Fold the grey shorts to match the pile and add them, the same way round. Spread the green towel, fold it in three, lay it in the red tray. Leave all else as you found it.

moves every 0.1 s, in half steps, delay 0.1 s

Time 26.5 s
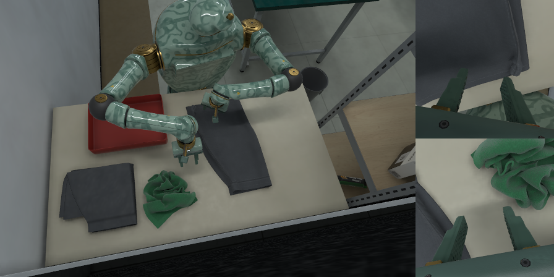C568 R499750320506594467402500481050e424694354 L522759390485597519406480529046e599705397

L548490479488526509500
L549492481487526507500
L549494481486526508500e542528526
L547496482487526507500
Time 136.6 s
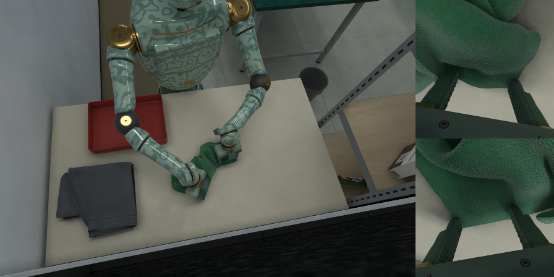C568 R515782299532594489533500594065e442711347 L543781333508596475594501535067e575730409

R500502500500500500503
hold
hold
L501500502
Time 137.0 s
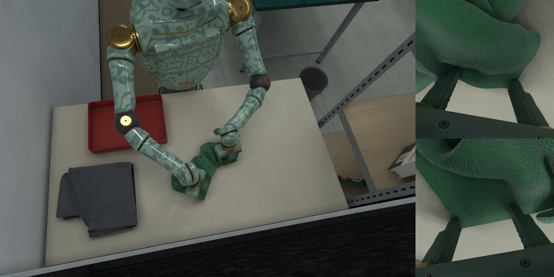C568 R515782299533594488533500594068e442711347 L543781333508596475594501535067e575730409

L502492501501500498497
L509492502500500500500
L516496506501500502496
L518500508499500504500
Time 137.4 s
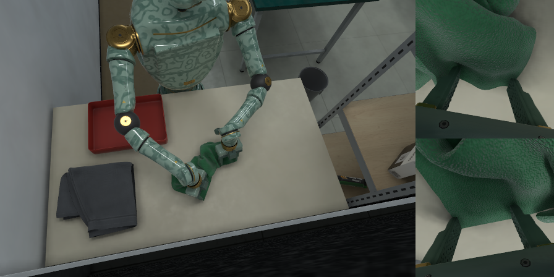C568 R515782299533594489533500594068e442711347 L544780333508596475594501535064e576730409

L518500506
L512502505499500502500
L503506503
L500510500
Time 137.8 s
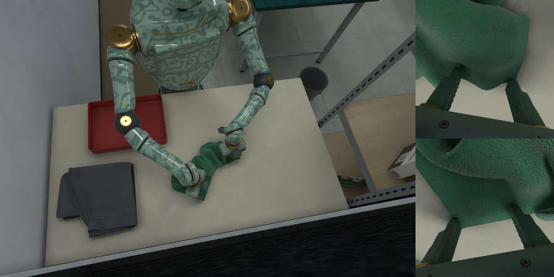C568 R516782299532594489533500594068e442711347 L547780335506596474593503535060e579731411

L500512500500500500497
L501510502502500499490
hold
L502508501501500498509
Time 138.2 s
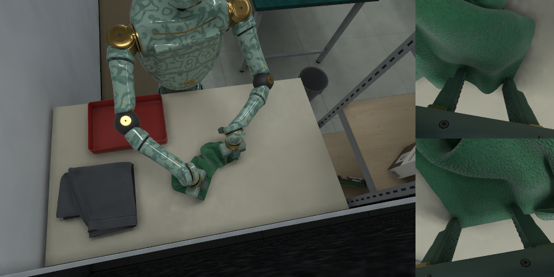C568 R515782299533594488533500594068e442711347 L547781335505596474593504535051e579731412

hold
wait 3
L501506502
R498504501500500500494 L500504500500500500496
R501504502 L498504501
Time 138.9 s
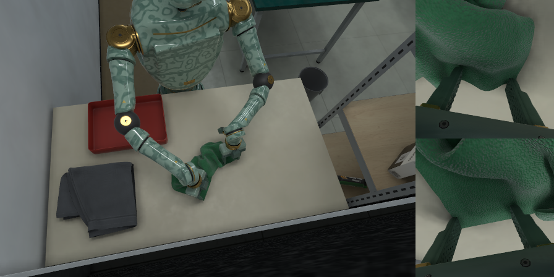C568 R515782299533594488533500594068e442711347 L547781335506596474593504536060e579731411

R502504506500500500490 L496504501502500499494
R502504508 L496504499
R502504508501500502494 L496504499499500498496
R502504508 L494504500
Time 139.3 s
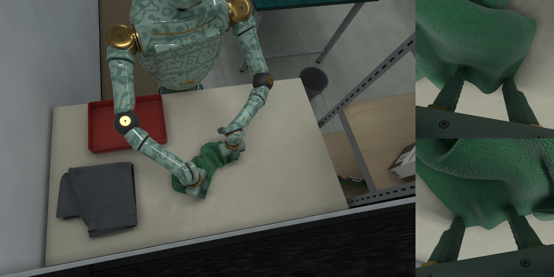C568 R516782299533594488533500594051e441711347 L546781334505597474593504536047e579731411

R503504510500498500494 L496504499502500499495
R502504508 L493504498
R502504508500500500495 L495504497500500500496
R502504508 L494504500
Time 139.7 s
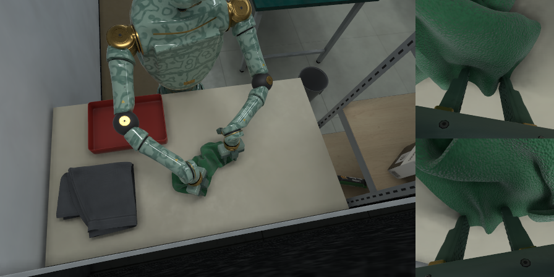C568 R516782301533594488533500594040e441711347 L545781334506597475593504536038e578731410

R502504508501500502494 L496504499500500500495
R502504508 L493504498
R503504510502500499495 L494504500501500498496
R503504510 L494504500
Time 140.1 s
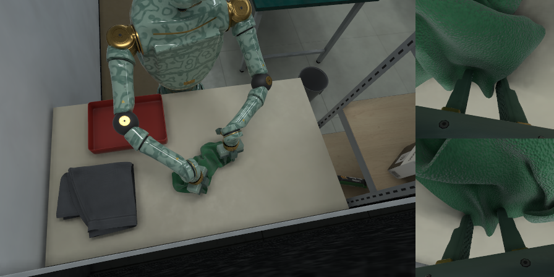C568 R517782302532594488533500594029e441711347 L544781334505596474593504536029e577731410

R502504508500500500497 L496504499500500500500
hold
hold
hold
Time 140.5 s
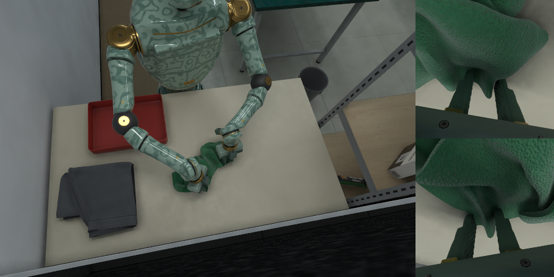C568 R517782303533594488533500594026e440711347 L543781333506596474593504535028e576731410

hold
hold
R499504502500500500503
hold
R498504501501500502497
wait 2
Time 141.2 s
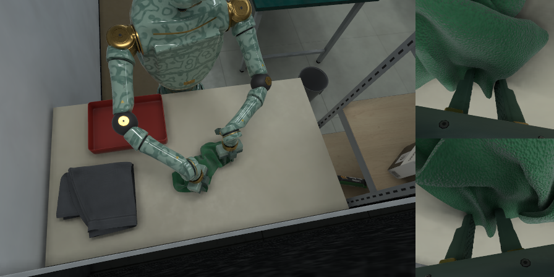C568 R517782303532594488533500594027e440711347 L543781333506596474593504535028e576731410

R500504500500500500500
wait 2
R499504504500500500496 L496504499501500498493
R502504506500500500490 L493504498501500498490
R502504506 L493504498501500498493
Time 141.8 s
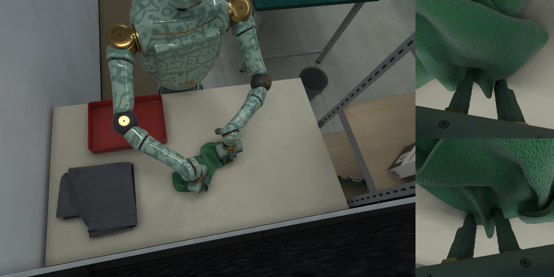C568 R517782304532594489533500594022e440711347 L543781333506596474593504535022e576731409

R502504506500500500497 L493504498501500498500
hold
hold
R499504502
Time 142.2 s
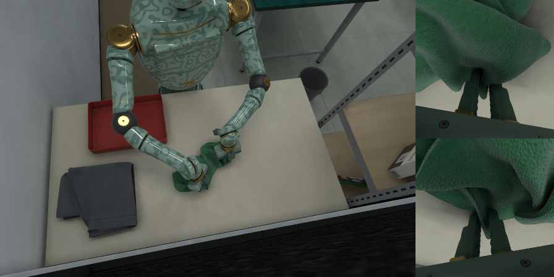C568 R518782304533594488533500594013e440711347 L542781333507597475593502535015e574730408

hold
R501504502501500502496 L498504501500500500496
hold
R501504502500500500497 L498504501499500498497
R501502504 L498504499501500498497
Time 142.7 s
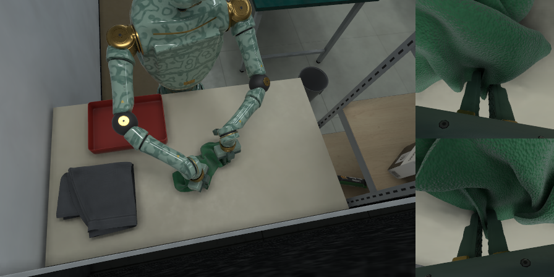C568 R518782305532594488533500594009e440711347 L542781333507597475593502535012e574730408

hold
R501504504 L498504501501500498497
R501502504502500499497 L498504501
R499502502502500499505
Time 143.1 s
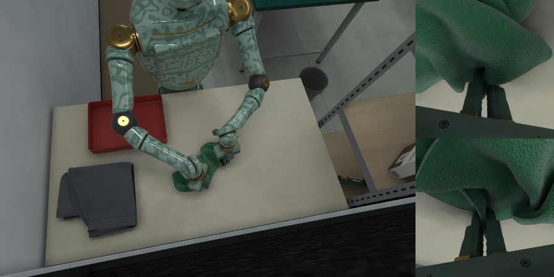C568 R518782305532594488533501594006e439711347 L541781333509597476593501536008e574730408

hold
hold
hold
hold
R497490503500502500500 L505492503498500501500
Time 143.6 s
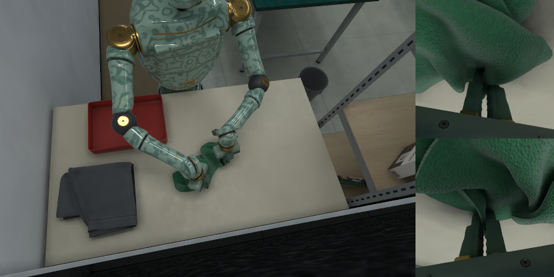C568 R518782305533594489533500594006e439711347 L541781333509597476593500536008e573730408

R495476503499504498500 L512478505498498499500
R495466503499504496500 L516470506496498499500
R494464502499504496500 L517468508496498499500e517498508
R492466502498506499500 L517470508
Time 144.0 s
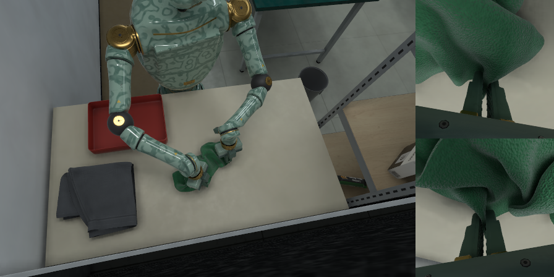C568 R517777306534593487535500594006e436709346 L544776334510596474593501536008e576729409

R493466504498506499500 L517470508498498499500
R493466504499504496500 L516468506496496499500
R494468502499504496500 L514472507
R496482501 L510482506
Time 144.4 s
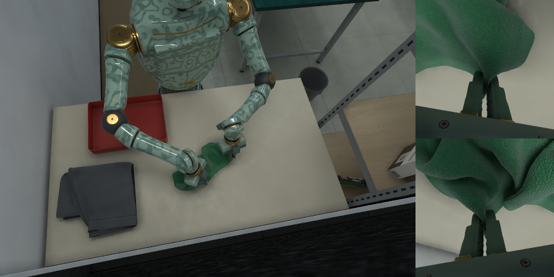C568 R515770306536592485539500592006e432706345 L547770335511595471592501538008e580728410

hold
R501498502
L500500500
hold
L500502500
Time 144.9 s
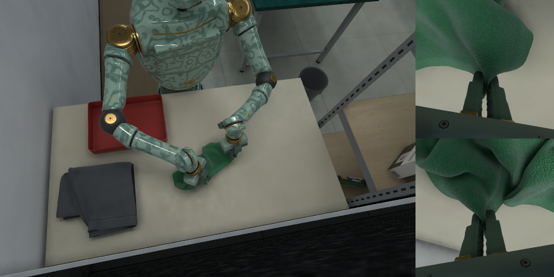C568 R515768306536592484539500592006e431704345 L548769336511595471592501538008e581727411

L500518500502502499500
L499536502504504501500
L499540502506504500500
L501536502504502501500
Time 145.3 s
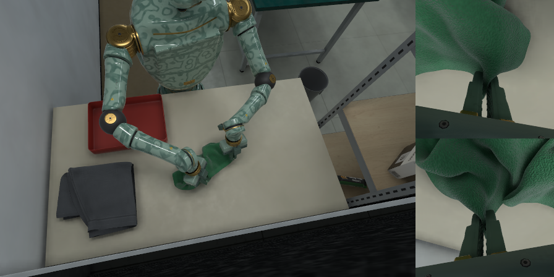C568 R515768306536592484539500592006e431704345 L548772335510596473593501537008e580729411

L500528500502502501500
L501524502502502501500
L501518502
L501512502
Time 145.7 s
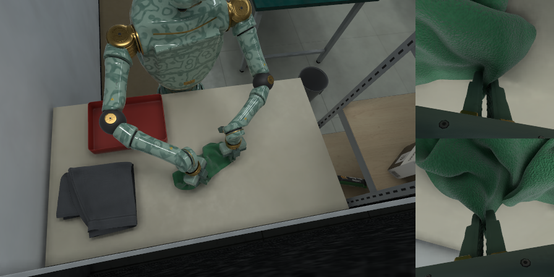C568 R515768306536592484539500592006e431704345 L548780335509597476594500535008e579731411

L498506501500500500497
hold
hold
hold
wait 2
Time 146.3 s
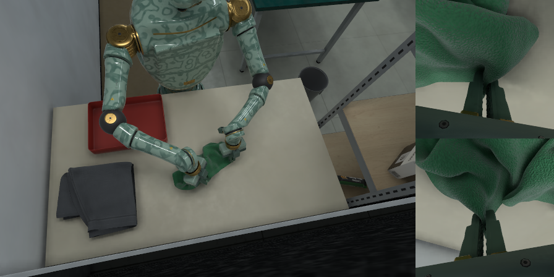C568 R515768306536592484539500592006e431704345 L548780335509597476594500535007e578731411

L502504501500500500508
L507504502500500500515
L509504504
L509504504500500500506
L509504504
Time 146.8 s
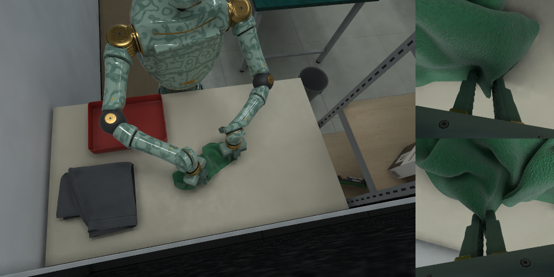C568 R515768306536592484539500592006e431704345 L549781336509597476594501535022e579731412

L507504504
hold
hold
hold
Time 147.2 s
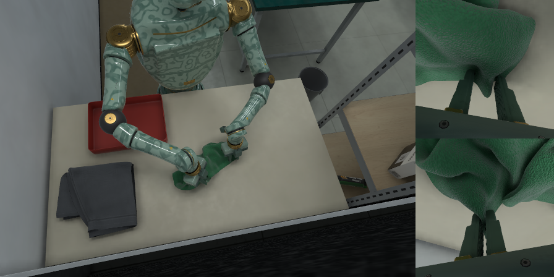C568 R515768306536592484539500592006e431705345 L550781336508597475594501535028e580732413

L501502502501500498496
L498500501
L498498499499500498496
L496498499500500500500
L496498499500500500496
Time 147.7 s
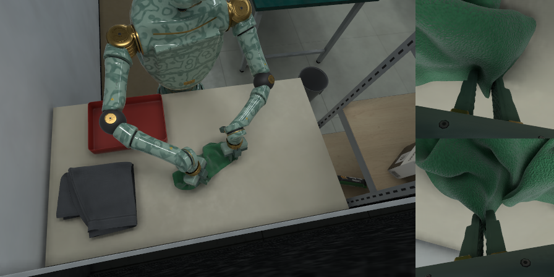C568 R515768306536592484539500592006e431705345 L549780336509597475594500535020e580731412

L494498500
L494498500500500500496
L493498498
L496500499500498500497
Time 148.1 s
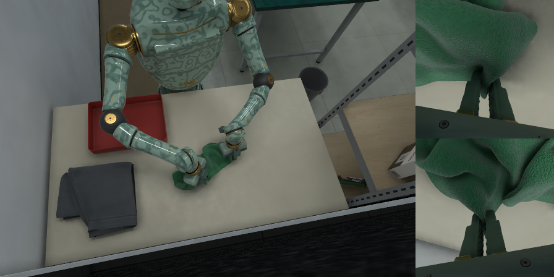C568 R515768306536592484539500592006e431704345 L549780336509597475594500535012e579731412

L498500501
L501500502500500500497
hold
hold
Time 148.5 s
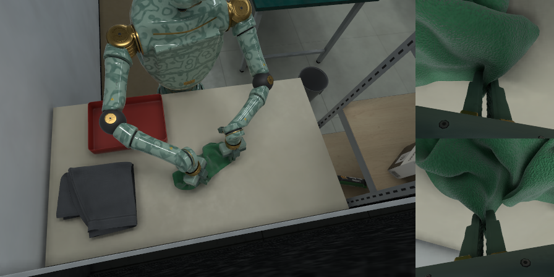C568 R515768306536592484539500592006e431704345 L548780335509597476593500536007e579731411

hold
L500500500500500500497
L500500500500500500505
hold
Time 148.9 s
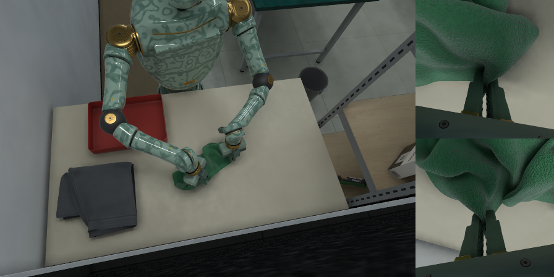C568 R515768306536592484539500592006e431704345 L548780335509597476594500535007e579731411

hold
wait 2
L499490502
L500482500
L500478500
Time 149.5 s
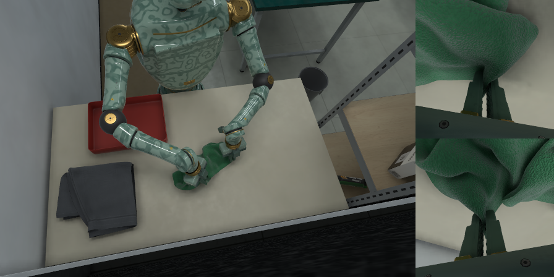C568 R515768306536592484539500592006e431704345 L548779336509597476594500535007e579731411

L500478500
L501476502
L500476500
L500476500
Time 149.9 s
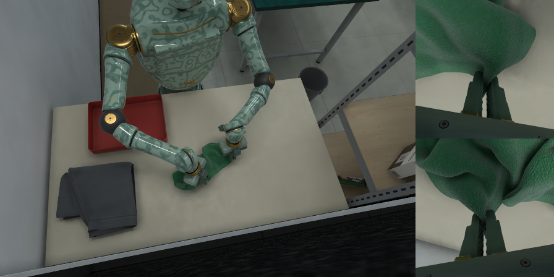C568 R515768306536592484539500592006e431704345 L548774335509597476594500535007e580729411

L498478501
L500478500
L501480502
L501486502
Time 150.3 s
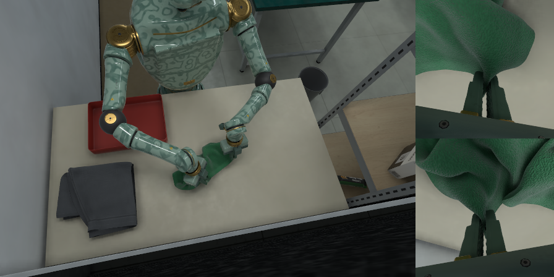C568 R515768306536592484539500592006e431704345 L548770335509597476594500535007e580727410

hold
L498498501
hold
hold
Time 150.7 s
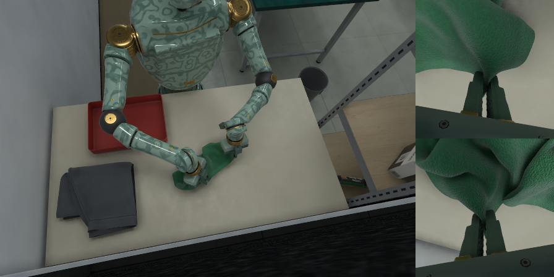C568 R515768306536592484539500592006e431704345 L548769335509597476594500535007e581726409

hold
L501512502
L501526502
L501530502
L500526500
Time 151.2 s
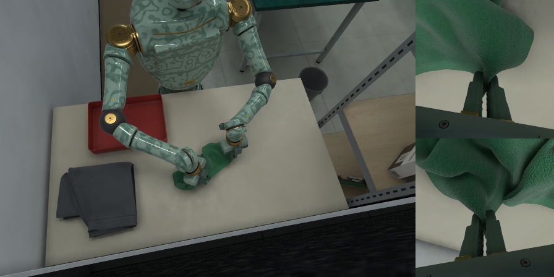C568 R515768306536592484539500592006e431704345 L548770335509597476594500535007e580727410

L498520501
L498516501
L500510500
L501506502500500500510
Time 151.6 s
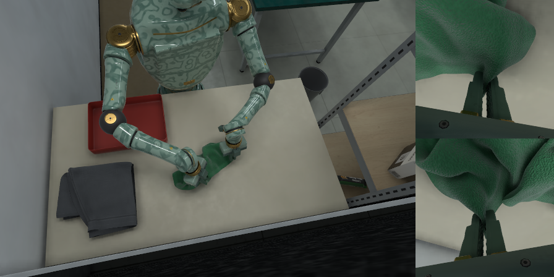C568 R515768306536592484539500592006e431704345 L548776335509597476594500535007e579729411

L501502502500500500506
hold
hold
hold
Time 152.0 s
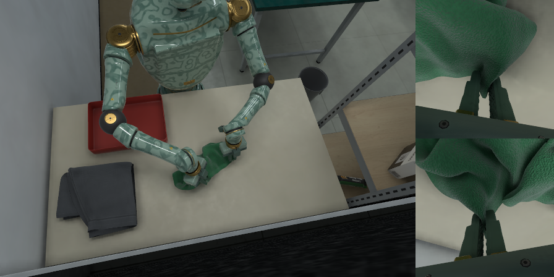C568 R515768306536592484539500592006e431704345 L548777335509597476594500535013e579730411

hold
L499494498
L501488496
L503484495
L503484495
L501486496
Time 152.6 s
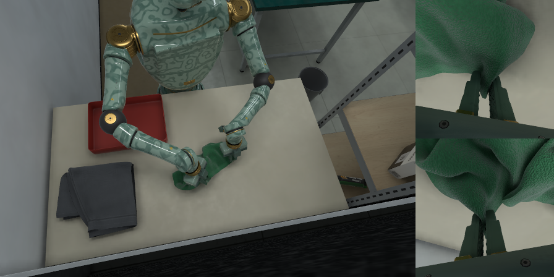C568 R515768306536592484539500592006e431704345 L548775335509597476594500535013e579729410

L501486496
hold
hold
hold
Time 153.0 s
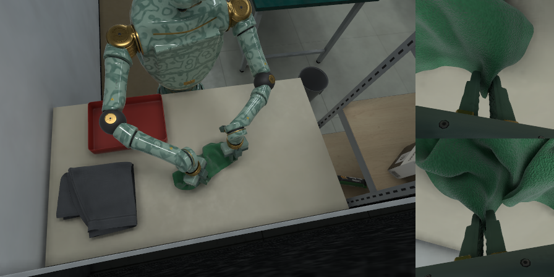C568 R515768306536592484539500592006e431704345 L549773334509597476594500535013e579727409

hold
L499488498
L501478496
L502472493
L500474494
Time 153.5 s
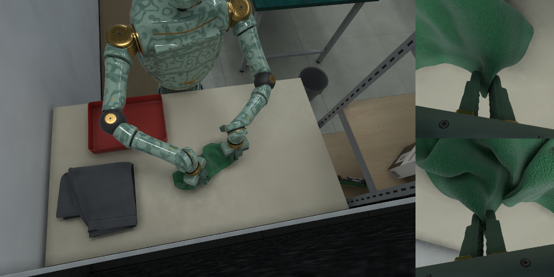C568 R515768306536592484539500592006e431704345 L549771333509597476594500535013e579726409

L501474496
L503474495
L503474495
L502476493
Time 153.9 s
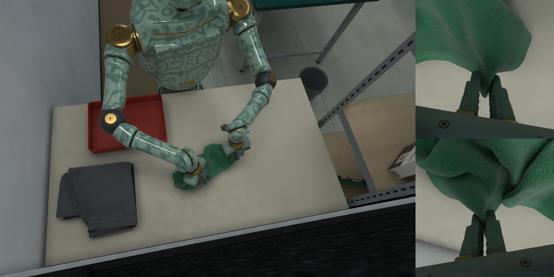C568 R515768306536592484539500592006e431704345 L549765332509597476594500535013e579724407

L501484496
hold
L501498502
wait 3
R478498495500504500500 L500514500498500499500
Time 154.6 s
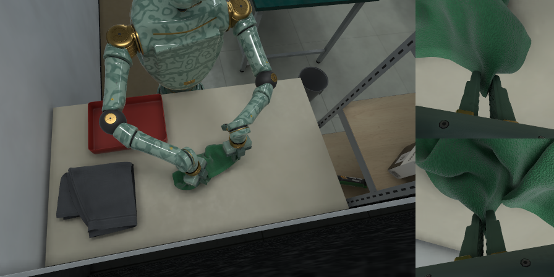C568 R515768306536592484539500592006e431704345 L550762331509597476594500535013e579722406

R456498489500506500500 L501526498
R445500487502508499500 L499532498498500499500
R450500490502508499500 L499528498496500499500
R456500491500506500500 L502528499496500499500
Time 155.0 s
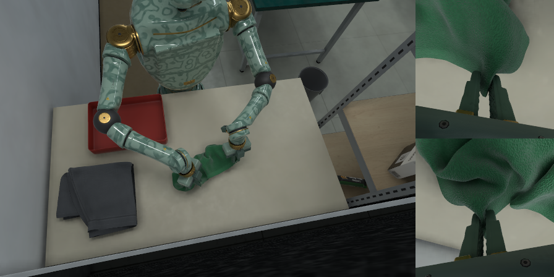C568 R508768304535592483543500590006e425704345 L550767330510596475594500535013e579724407

R461498492500506500500 L502524499
R465498493500506500500 L500524500498500499500
R469498493 L500522500498500499500
R474500494500504500500 L502522499498500499500
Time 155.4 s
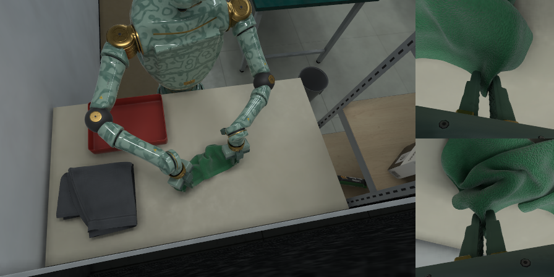C568 R500768302535592482546500589006e418704346 L550772330510596473593500535013e578727408

R481500497500504500500 L502518499
R487500497 L500516500
R491498498 L498516501498500501500
L501514502
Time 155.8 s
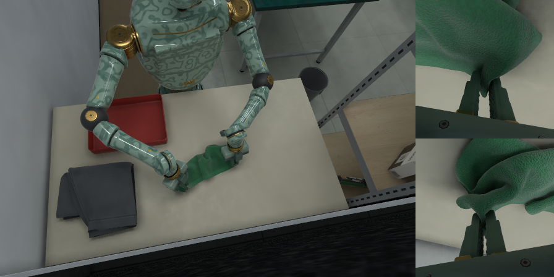C568 R495768301534592481549500587006e415704347 L550776330511595472593500536013e578729409

L501512502
L500510500
L500510500
hold
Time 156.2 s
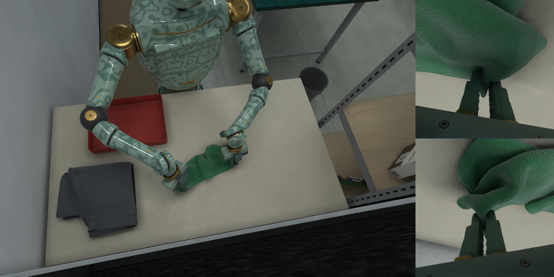C568 R495768301534592481549500587006e414704347 L550780329511595471593500536013e577730410

L501504502
hold
hold
L503504503500500500507
L507504504501500502514
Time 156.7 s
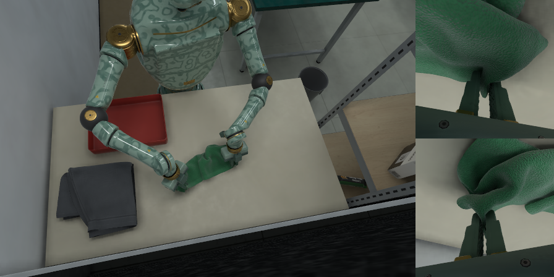C568 R495768301534592481549500587006e414704347 L550780330511595471593501535014e577730410

L509504504
L509506504501500502507
L509506504
L509504504500500500507
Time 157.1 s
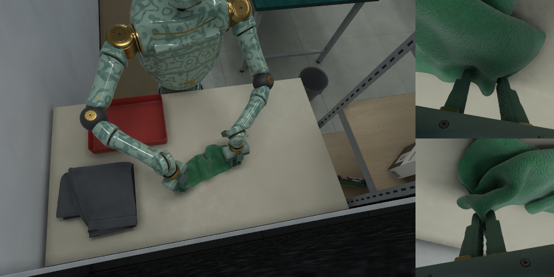C568 R495768301534592481549500587006e414704347 L552780330509595470593502535035e579730411

L510504506500500500500
L510506506500500500507
L510506506500500500500
L509506504500500500507
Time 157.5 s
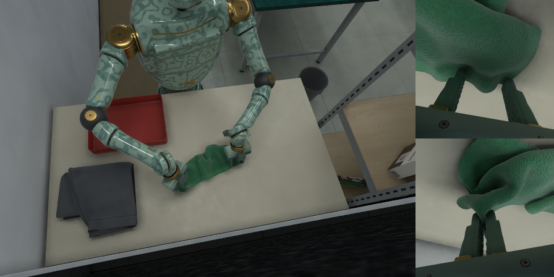C568 R495768301534592481549500587006e414704347 L553780331508595470593503535049e580731412

L512506505
L512506505502500499507
L512504505
L509506504500500500500
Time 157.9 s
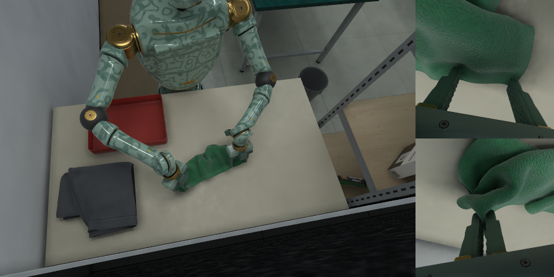C568 R495768301534592481549500587006e414704347 L555780331507595470593504535064e582731413

hold
hold
hold
L497496503499500504500
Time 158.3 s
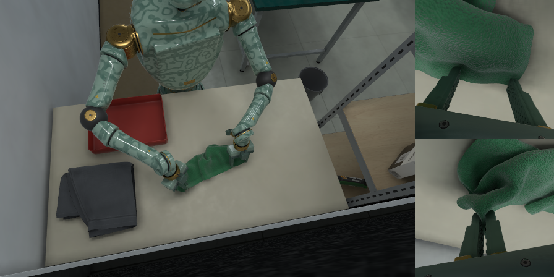C568 R495768301534592481549500587006e414704347 L556781332506595469593505535064e583731414

L490486503495500512503
L486484502493500514500
L488486501493500512500
L491496504494500510500
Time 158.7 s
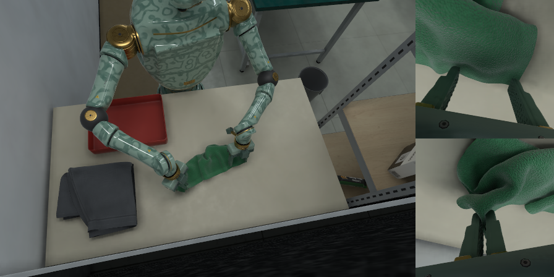C568 R495768301534592481549500587006e414704347 L554778332499594465593514535067e585732416

L495504503494500508500
L497508503495500505500
L497508503497500505497
L498506501
